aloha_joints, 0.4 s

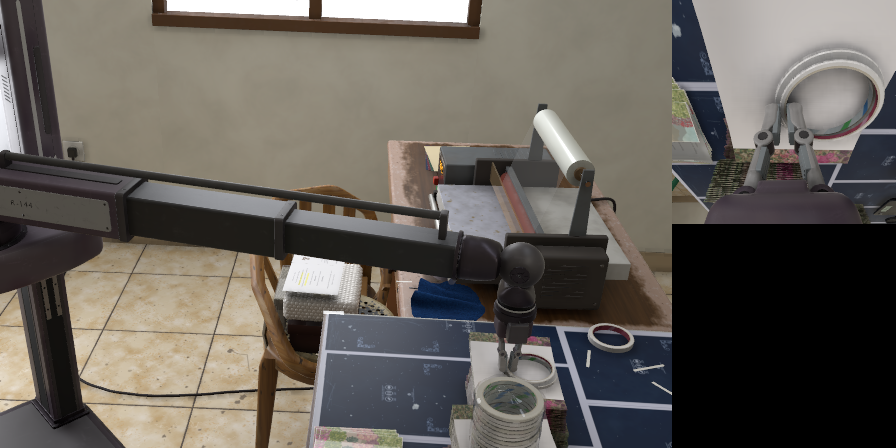R joints -34 266 269 0 -89 75, 898 564 137, 1 0 -100, 66 75 1, 5. Torso joints 552. Camera 1534 -419 976, -66 60 -46, 66 75 3
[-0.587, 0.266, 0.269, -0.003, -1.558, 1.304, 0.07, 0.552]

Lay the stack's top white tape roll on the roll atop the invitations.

[-0.587, 0.266, 0.269, -0.003, -1.558, 1.304, 0.41, 0.552]
